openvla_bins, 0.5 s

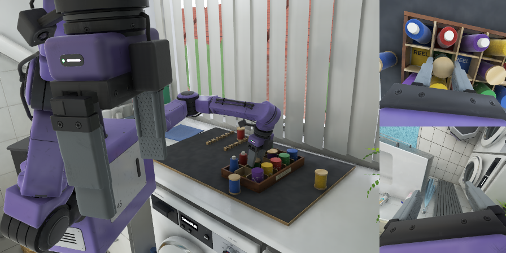R -56 40 285, 7 94 33, 32 -34 89, 94. L 256 134 1204, -10 85 51, 76 -27 59, 41. Base. Camera 622, -7 -94 -33

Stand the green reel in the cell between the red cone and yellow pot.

128 128 128 128 128 128 255 128 128 128 128 128 128 175 128 128 128
